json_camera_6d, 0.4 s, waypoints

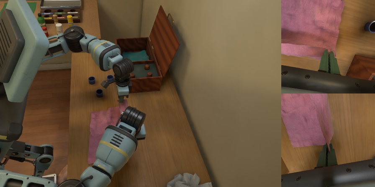R -51 214 936, -12 60 79, 98 -7 21, 2. L -97 30 1095, -11 67 73, -18 -74 65, 2. Base. Camera 959, 7 -66 -74
{"right": {"position": [-0.051, 0.214, 0.936], "rotation": [-0.184, -0.793, 0.581, 0.975, -0.074, 0.207], "gripper": 0.002}, "left": {"position": [-0.097, 0.030, 1.095], "rotation": [-0.977, 0.060, -0.205, -0.181, -0.740, 0.647], "gripper": 0.002}, "base": [0.000, 0.000, 0.000]}

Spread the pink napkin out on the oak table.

{"right": {"position": [-0.019, 0.233, 0.968], "rotation": [-0.176, -0.795, 0.580, 0.975, -0.058, 0.216], "gripper": 0.000}, "left": {"position": [-0.065, 0.050, 1.127], "rotation": [-0.975, 0.053, -0.214, -0.182, -0.740, 0.647], "gripper": 0.003}, "base": [0.000, 0.000, 0.000]}
